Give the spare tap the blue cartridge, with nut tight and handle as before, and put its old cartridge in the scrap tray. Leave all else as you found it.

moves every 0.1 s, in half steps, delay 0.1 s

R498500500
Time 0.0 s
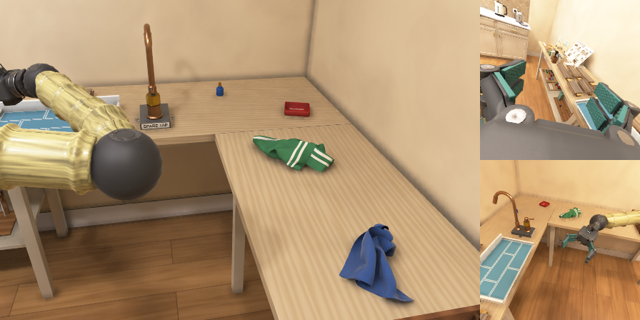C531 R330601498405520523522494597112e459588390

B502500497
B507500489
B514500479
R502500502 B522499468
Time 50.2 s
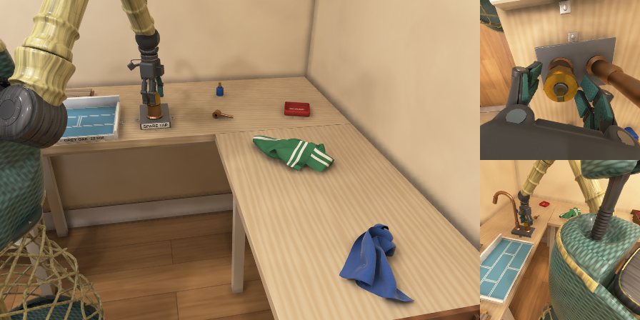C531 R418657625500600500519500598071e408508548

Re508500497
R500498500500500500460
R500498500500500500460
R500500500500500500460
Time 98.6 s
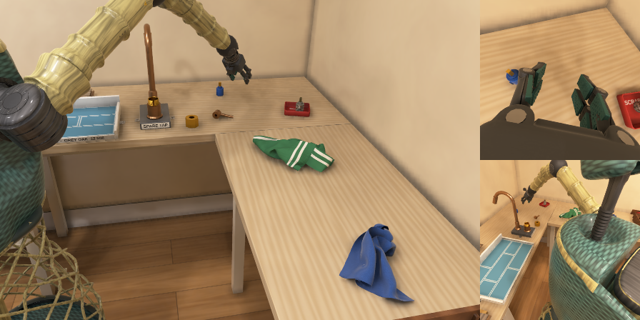C531 R498655692524575562591505459060e433546569

R405506534499484494500
R423504528499488494500
R450502518498492496500
R469502511500494498500
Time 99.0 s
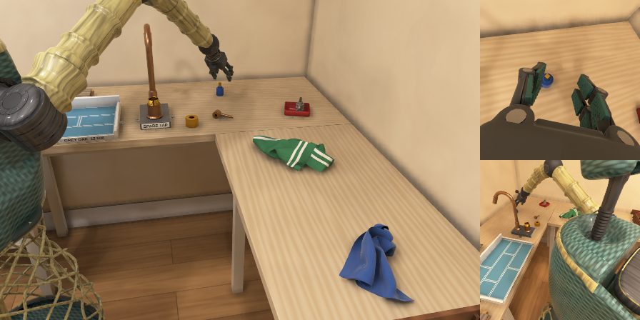C531 R481656698521575563595500468060e424545573

R484500505
R496500502
hold
R498500500
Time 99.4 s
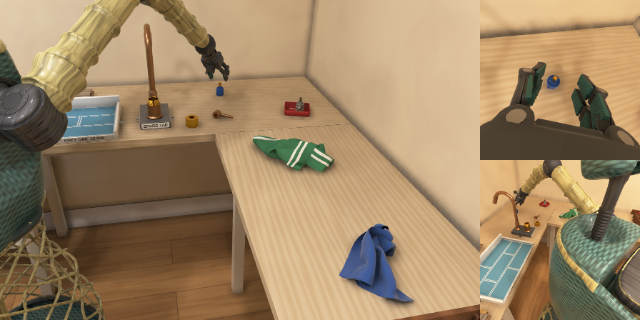C531 R479656699521574564595500469060e424545573

hold
hold
hold
hold
R495510510
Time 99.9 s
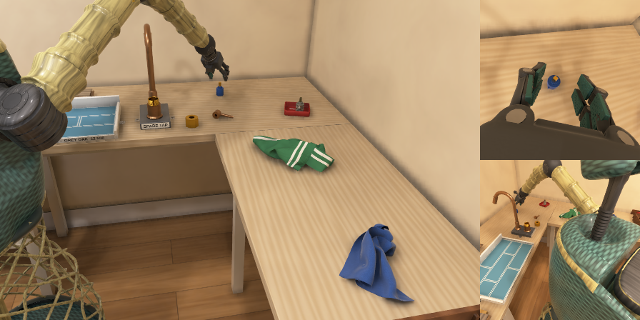C531 R479656699521574564595500469060e424545573

R492524519
R496538526
R504544526
R508546525
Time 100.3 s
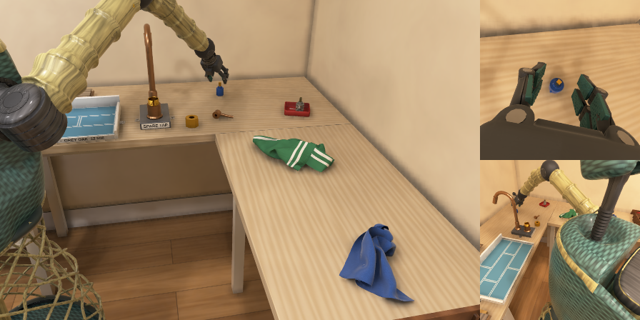C531 R478662703521575563595500469060e423550576

R508542523
R505532516
R501520510
R502508504
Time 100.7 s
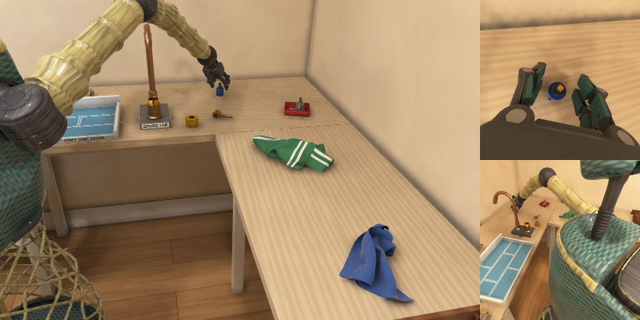C531 R480671708521575563595500469060e424562580

R500502500
hold
R498498500500500500460
R498498500500500500460
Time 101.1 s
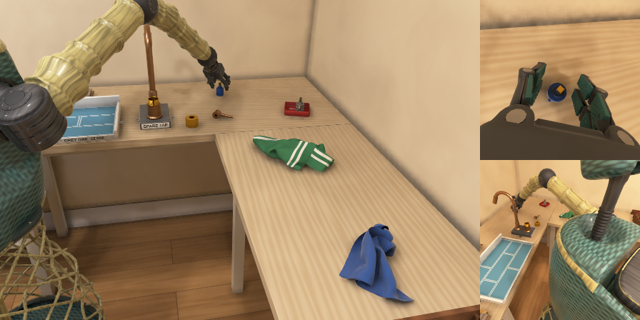C531 R480671708521574564595500469059e424562580

R500500500500500500460
R500500500500500500466
hold
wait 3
R498478498500498498500
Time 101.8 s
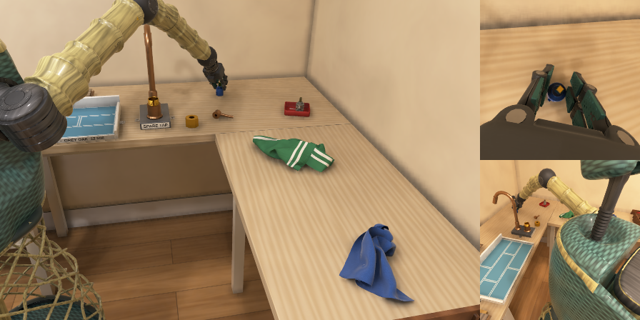C531 R480671708521574563595500469034e424562581

R497456494498496498500e501464486
R492440479497490494500e506444474
R485438465497482490500e511430465
R476440446493472485500e524414448
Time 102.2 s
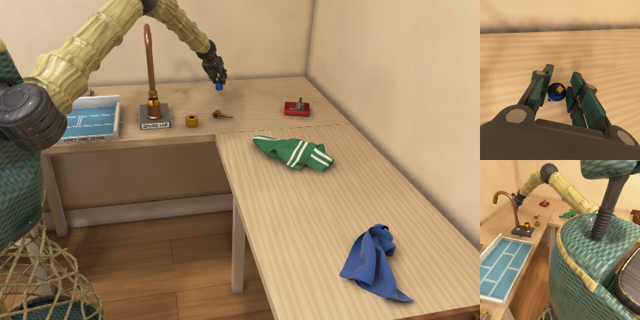C531 R478662705520574564597496474034e425555577

R468440429492464481500e538404431
R457440414492458479500
R450442405494454479500
R446450403493454483500
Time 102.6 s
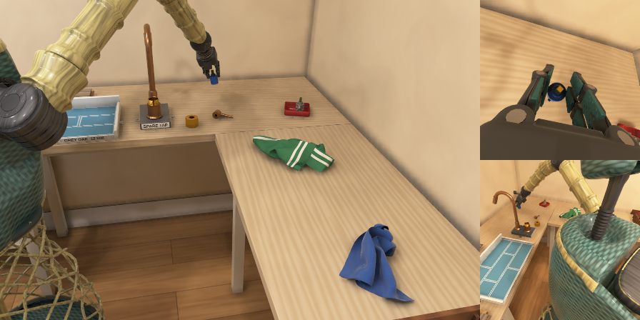C531 R469647686512575565597478506034e434530558

R444458401495458488500
R442464401497460492500
R438470401497462494500
R434478400498464500500
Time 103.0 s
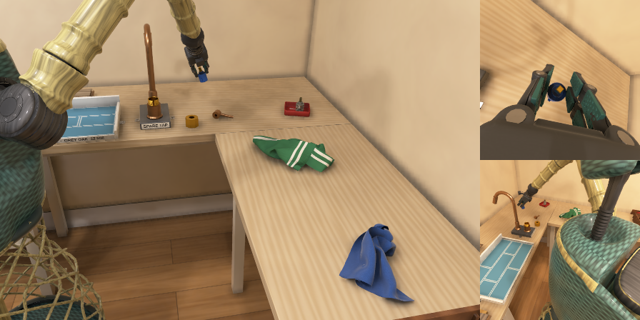C531 R456639664499575566589471535034e446517537

R428484402498468504500
R426492404497470510500
R421496407497474514500
R415500413496476520500
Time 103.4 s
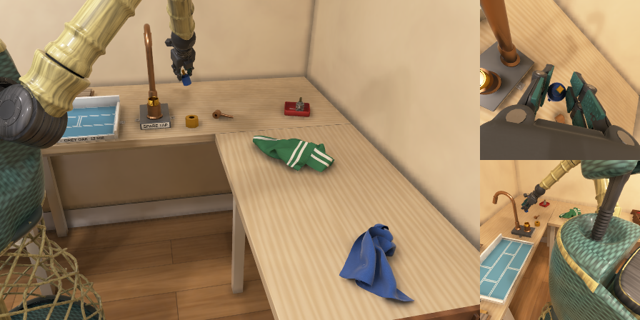C531 R442637646484576563582474552034e456513522

R414504421492480521500e561522441
R417504437490484523500e545524462
R424504454488486523500e530520480
R440506471486490519500e520518498
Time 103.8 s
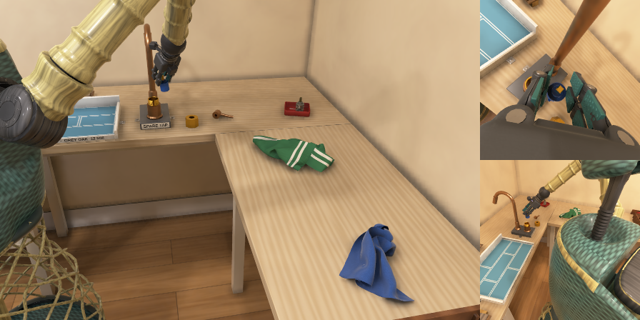C531 R425637630464575556577489563034e467516509

R457510484489494513500e513516507
R477516492493496509500e511518511
R490520497e511518511
R498514500e509512507
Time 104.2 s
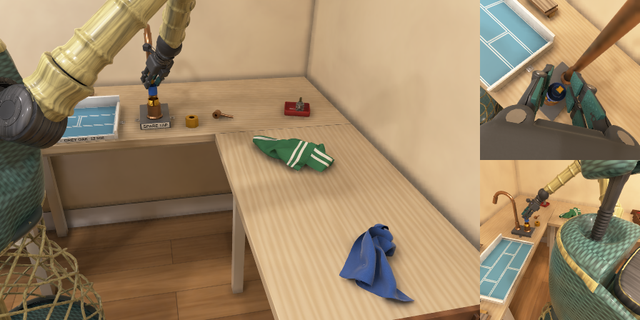C531 R417640627455575549574500567034e470519510

R500506500
hold
R498500500
hold
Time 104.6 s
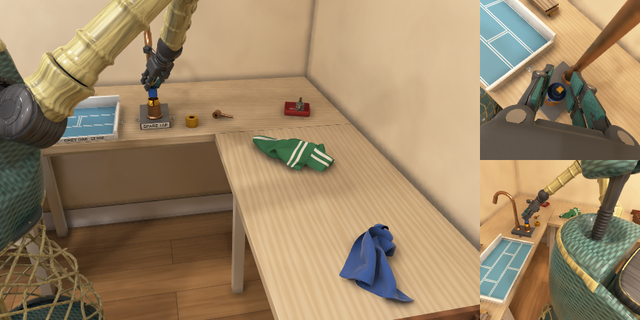C531 R417641627455575549574500567034e471521511

hold
hold
R500510500
R500520500
R500524500
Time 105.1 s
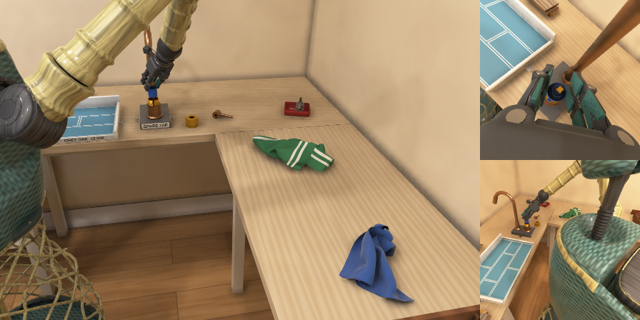C531 R417642627455575549574500567034e472521511

R500518500
R498510500
hold
hold
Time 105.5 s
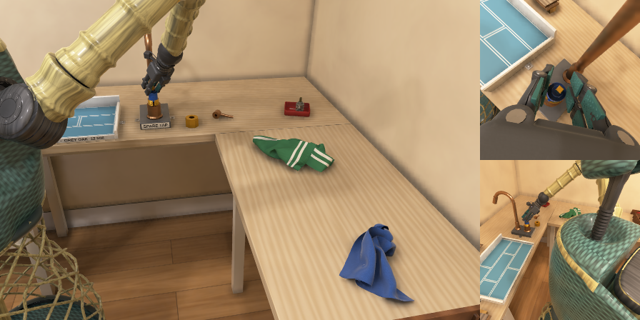C531 R417646627455574550574500567034e473524513

hold
R500510500
R500520500
R500520500
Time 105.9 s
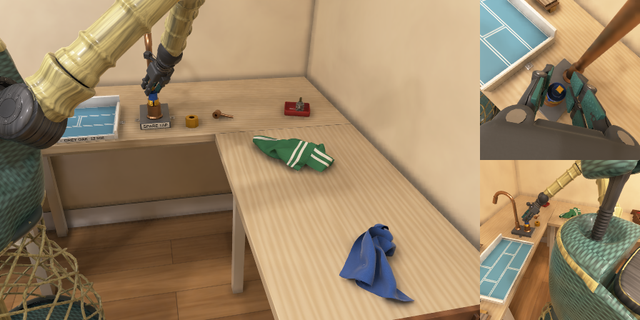C531 R417648627455575550574500567034e474526514

R500514500
hold
R498506498
hold
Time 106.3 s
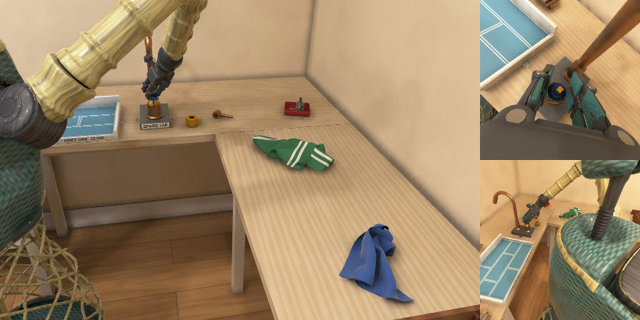C531 R417650627455574550574500567034e474527515

hold
R498506500500500500526
hold
hold
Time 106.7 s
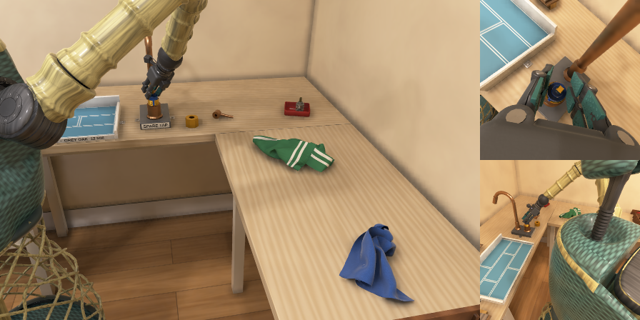C531 R417650627455574550574500567052e475527515

hold
hold
hold
hold
hold
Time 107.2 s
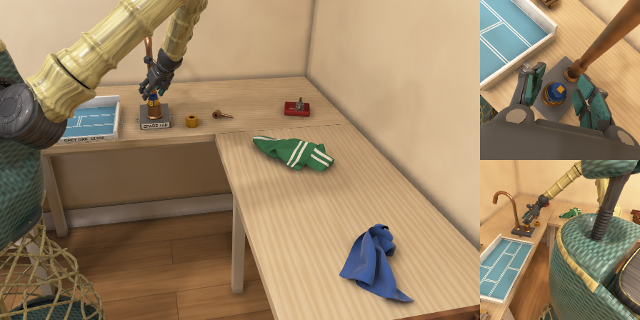C531 R417650627455574550574500567060e475527515

R507480491
R515460483
R522446478498500498500
R524448478496498496503
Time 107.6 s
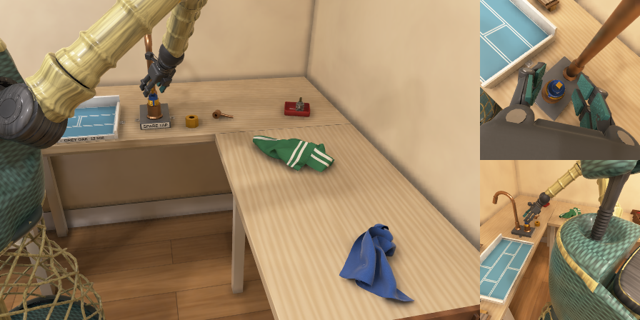C531 R420643624456575550574500567060e473522509

R529462486493494489500
R537482495488490481506e441448507
R544494500482486472500
R552498502479482466503
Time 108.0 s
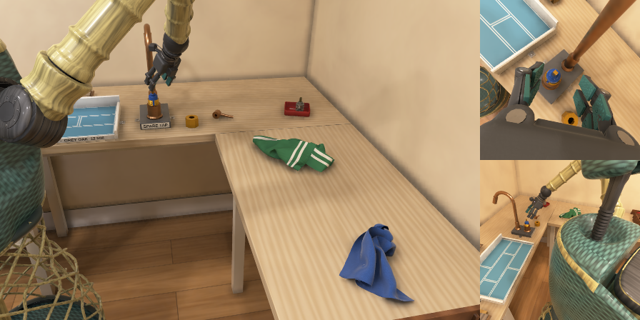C531 R426638622461582543570497571066e466514507

R558502503475478462500
R564510505473472460500
R564526505475462460500
R560544503479452464503
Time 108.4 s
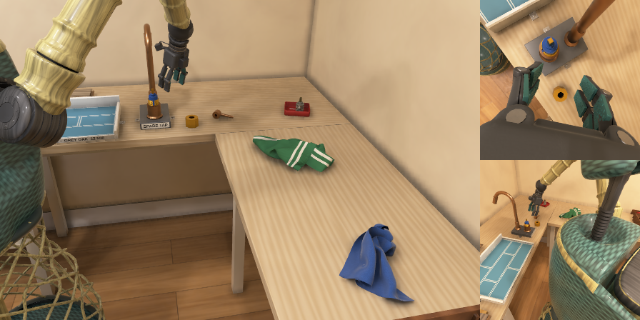C531 R440640622480596521554493584069e446504519

R558566503483440468500e488538569
R552582502486430475500e513552565
R542584503490432481500e521554556
R528576502493442485500e524550544
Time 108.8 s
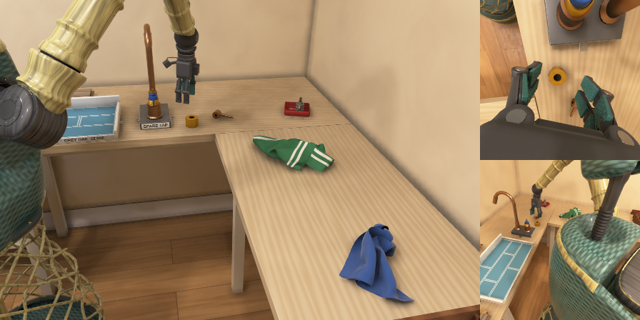C531 R453657623496600503503497600072e444514536

R516554501495458492500e518538530
R510532499496472496500e510524519
R506516500498486498500e505512508
R502506500500496498500e502504504
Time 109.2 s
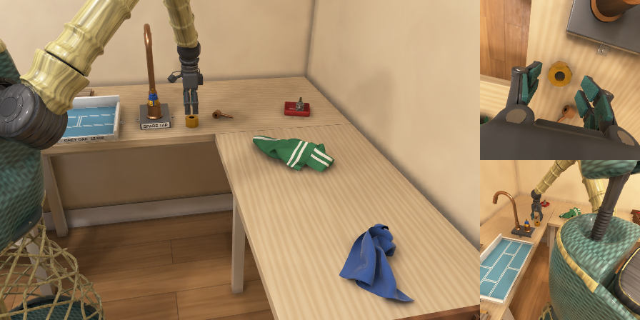C531 R455665623500600500480500598072e447520541

hold
hold
R500500500
hold
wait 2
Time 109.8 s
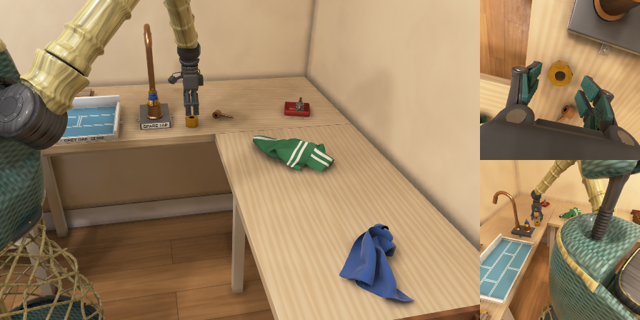C531 R456665623500600500480500598072e447520541

R500518500
R500536500
R500552500
R500552502500502500500
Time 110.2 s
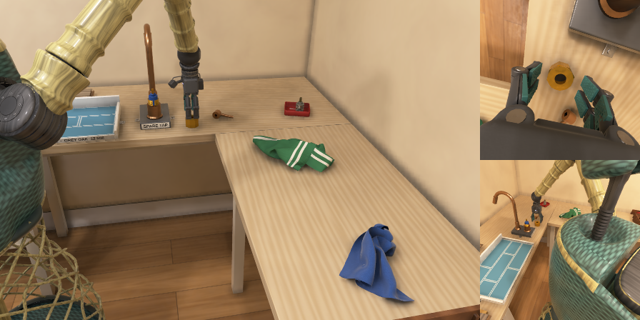C531 R456670623500600500480500598072e447523543

R498544500
R498528500
R498512500
R500502500
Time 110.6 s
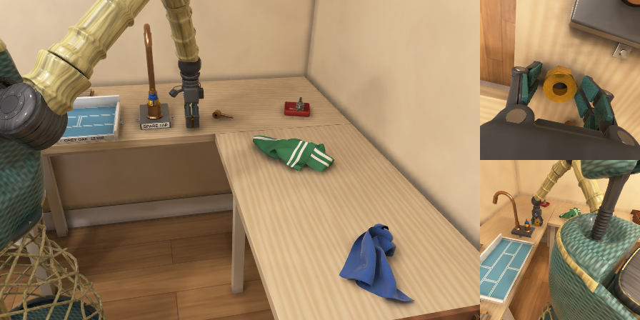C531 R456679623500600500481500598072e447528548

hold
R500498500500500500460
R498498500500500500460
R498500500500500500460
R498500500500500500460
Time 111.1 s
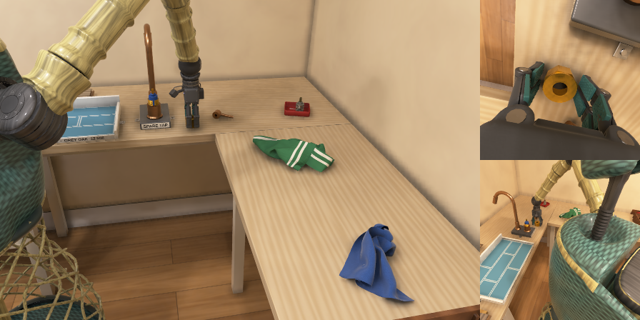C531 R456679623500600500481500598056e447528548

R500500500500500500490
R500500500500500500490
R500500500500500500490
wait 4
R498480500500498500500
R498458500500492500500e504478474
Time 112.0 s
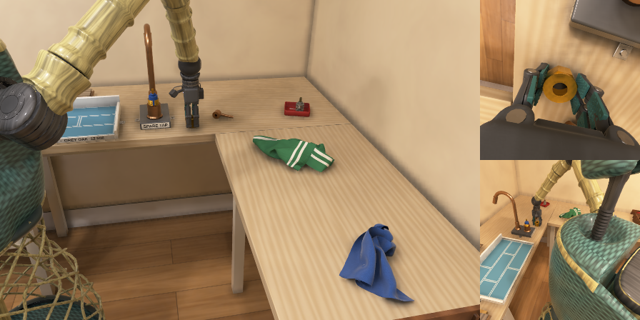C531 R456679623500600500481500598050e447527547

R492440499500472500500e513474461
R486434501500450500500e524476456
R482432502500428500500e534480451
R478430502500410500500e543488447
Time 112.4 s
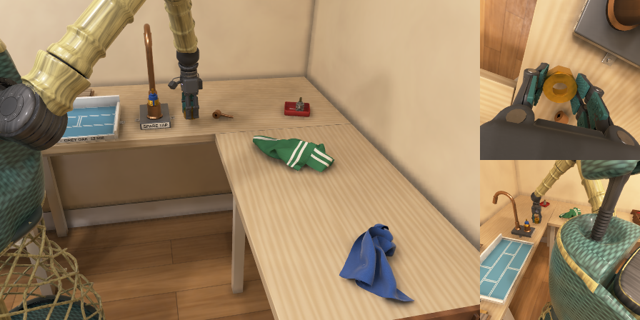C531 R454668623500600500461500592050e450523541

R476428502500402502500e547496446
R474428502498400502500e548502448
R472432502500398500500e546508454
R466438503500398500500e539510461
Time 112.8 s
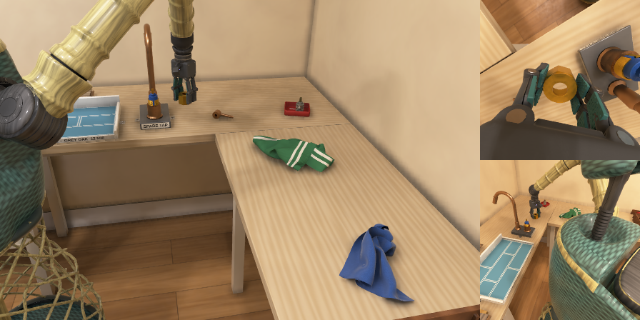C531 R448650624500600500406500535050e462521527

R453446504500398502500e532516477
R441458505498398502500e525518490
R427476506500400500500e518520505
R417488507500402500500e511522515
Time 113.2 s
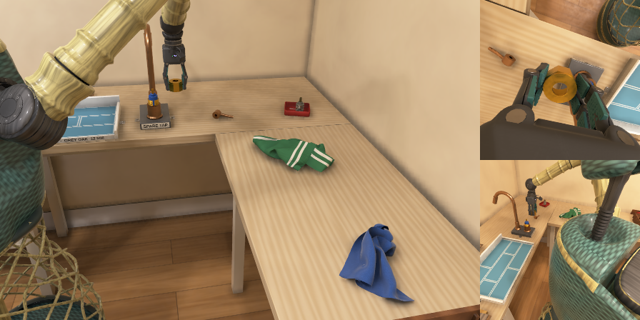C531 R437640625500600500408500460050e467525524

R417496505500412502500e504522522
R427500504500430502500e500520524
R450502504500452502500
R468504501500470500500
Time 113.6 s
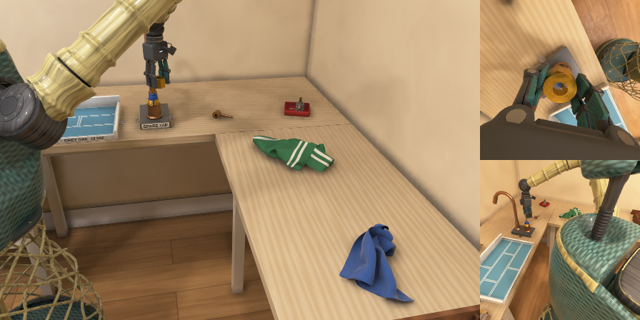C531 R421639626500600500448500415050e467529529

R484500501500484500500
hold
R498498500500498502500
hold
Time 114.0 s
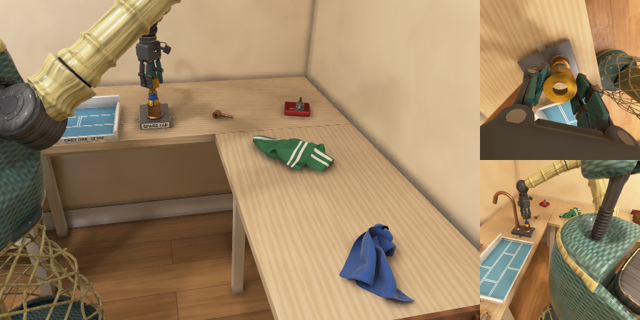C531 R418639626501600500457500410050e467529530

hold
hold
R498518502
R496538502
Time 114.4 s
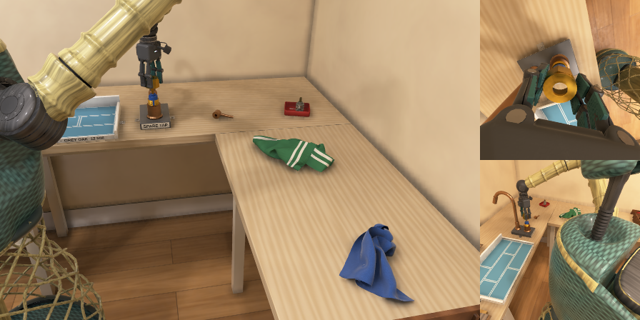C531 R418639626500600500457500410050e467530530

R496552500
R498550500500496500500e504522518
R500536500502478500500e513528513
R500522498502458500500e518528505
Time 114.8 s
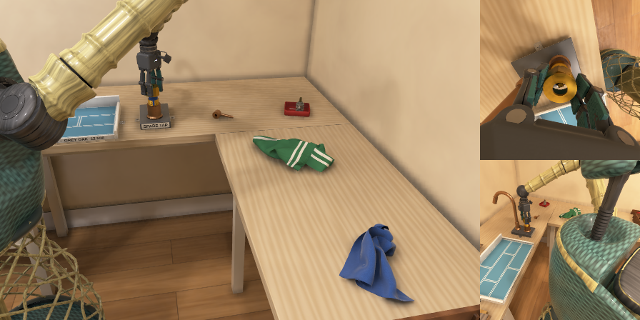C531 R417649626500600499458499409050e467533534

R500512498500434500500e524532500
R500506498500414500500e528538498
R498504500500408500500
R498504500500416500500e526536498
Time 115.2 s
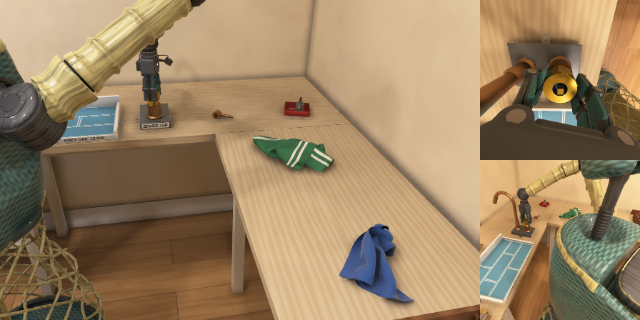C531 R418653626500600500505500400050e472540534

R500502500500432502500
R500502500500452502500
R498500500500474500500
hold
